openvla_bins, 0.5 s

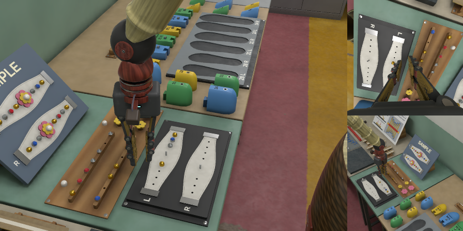R -73 85 840, 0 79 61, -100 1 -2, 21. Camera 651, 0 -79 -62

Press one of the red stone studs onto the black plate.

53 143 111 128 128 128 41
